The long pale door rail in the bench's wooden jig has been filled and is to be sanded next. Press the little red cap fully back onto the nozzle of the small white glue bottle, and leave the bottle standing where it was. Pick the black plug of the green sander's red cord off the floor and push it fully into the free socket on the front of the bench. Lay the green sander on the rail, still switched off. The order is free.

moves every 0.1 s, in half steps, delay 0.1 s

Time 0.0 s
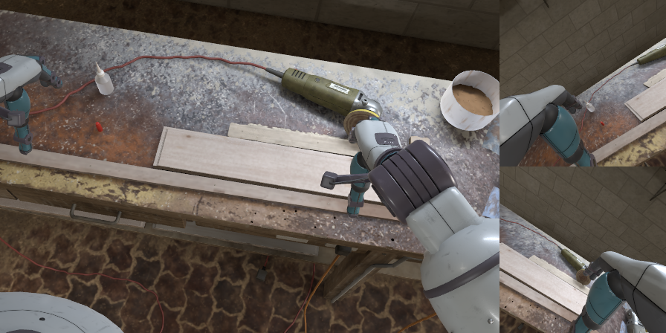C564 R558690340500600499515501599119t521486652i530630654m506630655e611646214 L412690367499600500485500401119t522514652i530370654m506370654e303677318

hold
Li499500500m500502500
Li497500500m500524498
Li495500500m500554482
Li493500499m502567454
Lm503549448
Lm502522462
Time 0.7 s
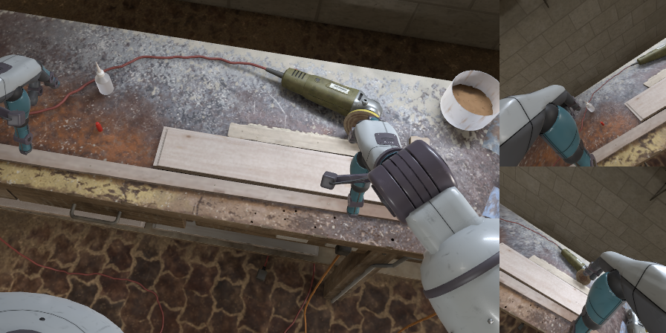C564 R558690340500600499515501599119t521486652i530630654m506630655e611646214 L412690367499600500485500401089t522514652i524373654m507434624e303677318

hold
Lm500502492
Li499501500m500500494
L502504504t500497501i500504500
L501512508t500493501i500507500
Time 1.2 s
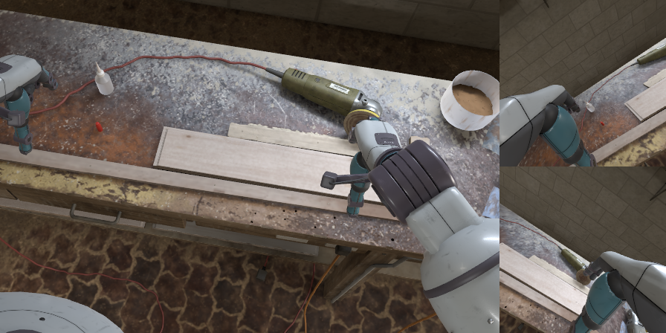C564 R558690340500600499515501599119t521486652i530630654m506630655e611646214 L412690367499600500485500401082t522514652i522377655m508446594e303677318

L503526518t500490501i500507499
L506538530t500489501i500507499
L510550539t500490500i500507499
L512558545t500490500i500508500
L510562546t500489500i500510500
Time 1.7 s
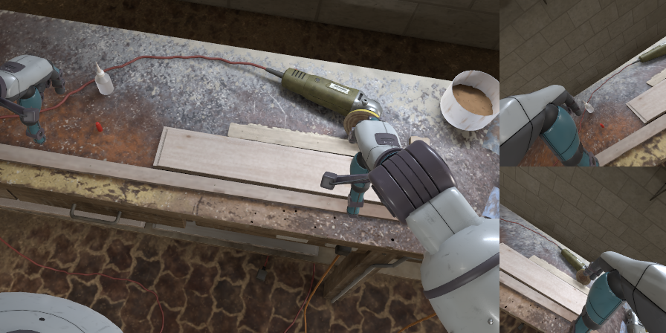C564 R558690340500600499515501599119t521486652i530630654m506630655e611646214 L413699374499600499485499401061t522499653i522389655m508446593e304680319

L511560547t500489500i500511500e506520509
L508560546t500489500i500511500
L510560546t500490500i500511500
L511562547501500497500t499490500i500511500
L511562547t500491500i501511500
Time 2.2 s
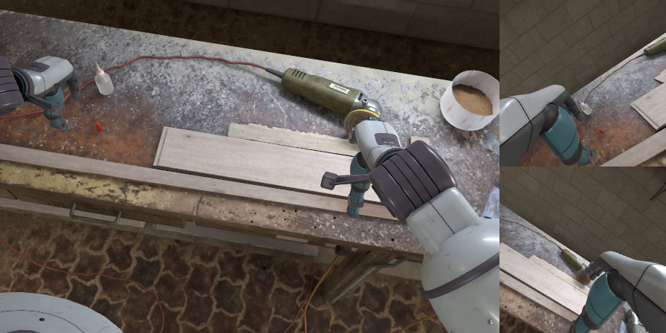C564 R558690340500600499515501599119t521486652i530630654m506630655e611646214 L416715386499600499485499401037t522483653i522406655m508446593e306687322

L510562546t500490500i500505500
L509560544t500490500i500505500
L510558539t500496499i500506499e511520511
L508554531t501483496i503522495m500500497e507516508
L504552520t500499500i500501500m500500501e500518500
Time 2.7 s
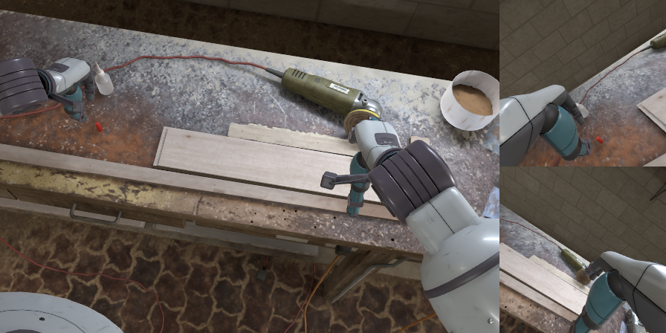C564 R558690340500600499515501599119t521486652i530630654m506630655e611646214 L419730397500600499485499401018t521470653i523417654m508446592e309694326

L502550510t500497500i500501500m500500501e499520498
L499546503t499505502i498489503
L500542500i499494501
L500530500
L500522500t500501500
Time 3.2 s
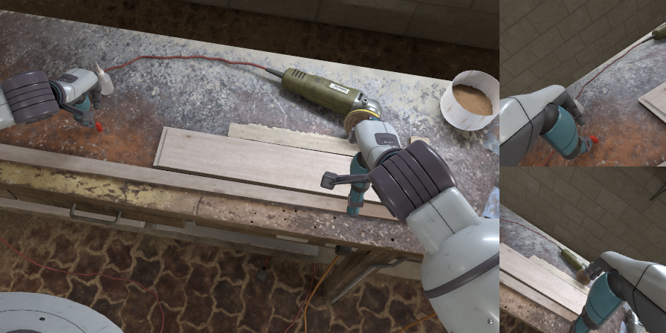C564 R558690340500600499515501599119t521486652i530630654m506630655e611646214 L419742399500600500485500401016t521468653i523417655m508446593e310698326

L500514500
hold
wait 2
L500504500
L497512499
L497524499
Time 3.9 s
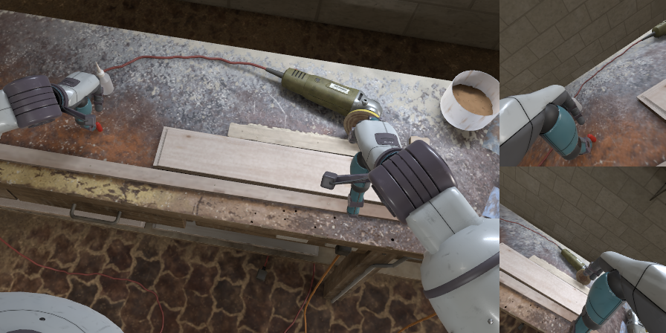C564 R558690340500600499515501599119t521486652i530630654m506630655e611646214 L419745399500600500485500401017t521468653i523416655m508446593e310700325

L497532499
L499538498500502500500
L497536499e495508493
L497528499
L499518498
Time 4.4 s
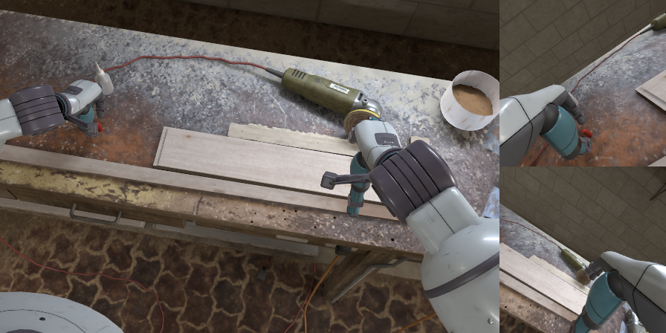C564 R558690340500600499515501599119t521486652i530630654m506630655e611646214 L418752399500600500484500401017t521468653i523416655m508446593e309703324

L499510498
hold
hold
hold
Lt500496500i500503500
Lt500494500i500505500
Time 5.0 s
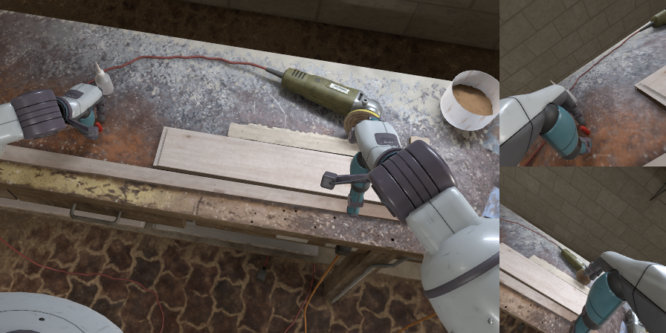C564 R558690340500600499515501599119t521486652i530630654m506630655e611646214 L418755399500600500484500401017t521468653i523416655m508446593e309703324

hold
Lt500495500i501505500
Lt500496500i501505500
Lt500496500i501505500
Lt500496500i500505500
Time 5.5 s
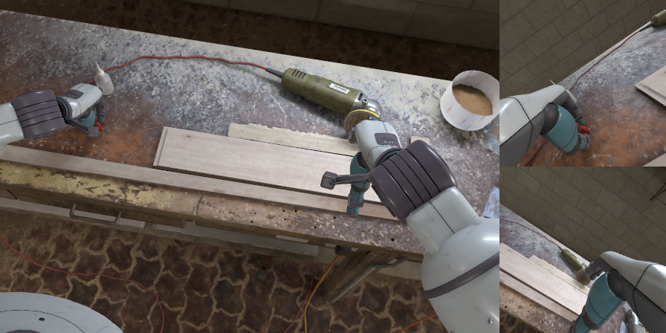C564 R558690340500600499515501599119t521486652i530630654m506630655e611646214 L418755399500600500484500401005t521460653i524423655m508446593e309703324

Lt500496500i500505500
Lt500496500i500505500
Lt500495500i501506500
Lt500498499i500503499
Lt501495498i501506498m500500498
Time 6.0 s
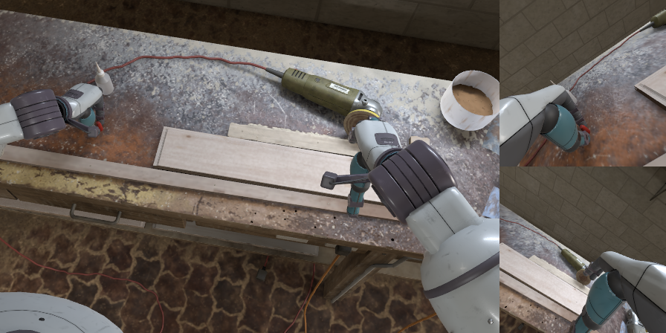C564 R558690340500600499515501599119t521486652i530630654m506630655e611646214 L418755399500600500484500401000t521457654i524428656m508446593e309703324

Lt501491497i501509497m500501496
Lt501494498i501506498
Lt501497499i501503499m500500496
Lm501500496
Lm501500496
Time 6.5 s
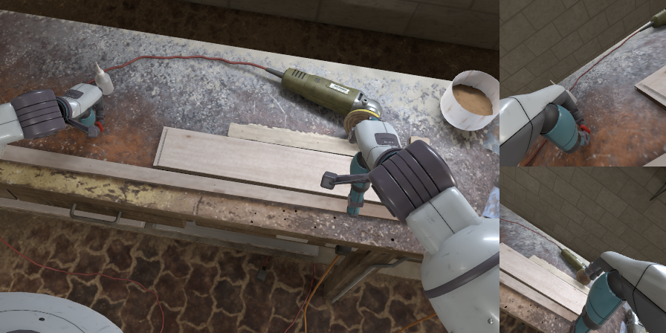C564 R558690340500600499515501599119t521486652i530630654m506630655e611646214 L418755399500600500484500401000t521456653i524429655m508446588e309703324

Li500503499m500500497
hold
L500492500
L500478500
L501454502
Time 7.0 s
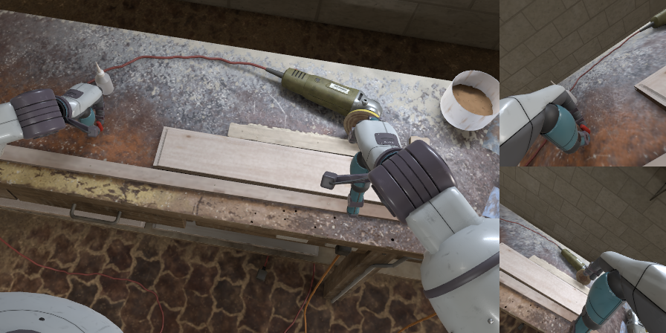C564 R558690340500600499515501599119t521486652i530630654m506630655e611646214 L418754399500600500484500401000t522456653i524429655m508446584e309703324

L501432502
L501418513e507466512
L501420530500498500500e511464517
L502424547
L502430558
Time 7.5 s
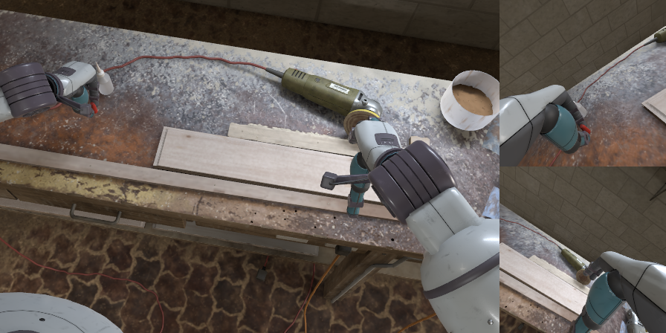C564 R558689340500600499515501599119t521486652i530630654m506630655e611646214 L418736403500600500485500401000t522456653i524429655m508446584e310697326

L500436563
L500440563
L501454560
L501476556m500499499e524486521
L501496551e517492515
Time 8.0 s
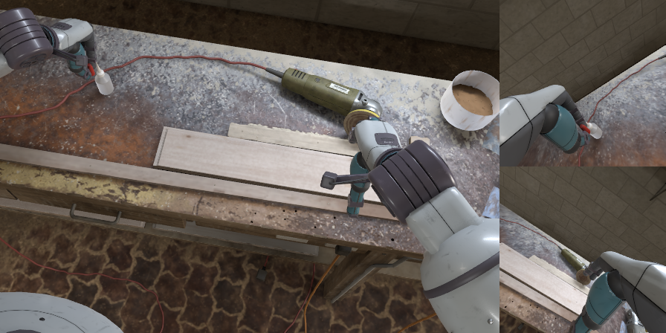C564 R558690340500600499515501599119t521486652i530630654m506630655e611646214 L418722418500600499485499401000t522456653i524429655m508446584e317692333

L499504550
L500506543
L500506532
L499504520
hold
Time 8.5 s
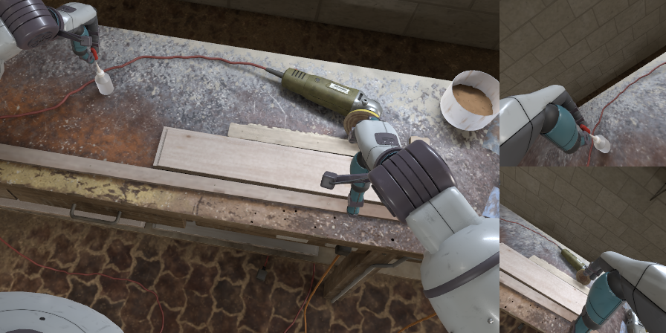C564 R558690340500600499515501599119t521486652i530630654m506630655e611646214 L418723429500600499485499401000t522456653i524429655m508445583e322691337

L501500502502500499500
hold
hold
L498504501
L497510499
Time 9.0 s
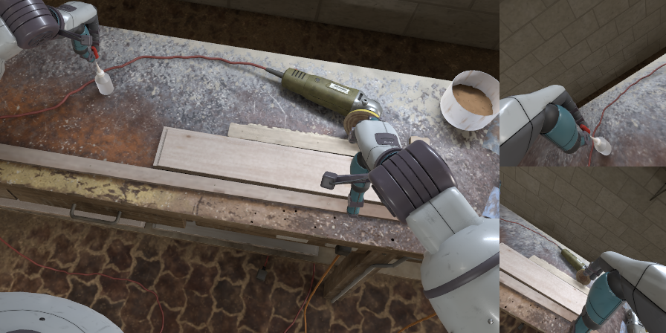C564 R558690340500600499515501599119t521486652i530630654m506630655e611646214 L418723429500600500485500401000t522456653i524429655m508445583e322692337

L497518497
L497522497
L496526500
L498526501
L500526500
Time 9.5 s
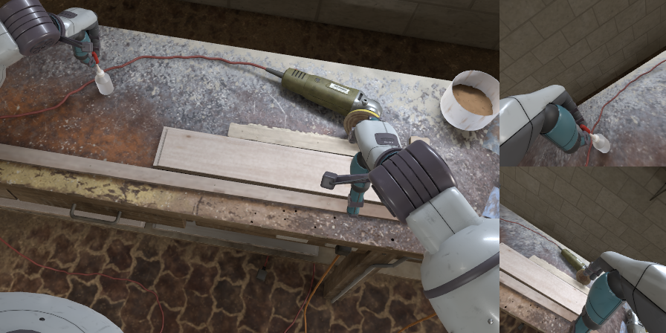C564 R558690340500600499515501599119t521486652i530630654m506630655e611646214 L417728429500600500485500401000t522456653i524429655m508445583e321694336

L500524500
L500520500
L500514500e500498500
L500508500
hold
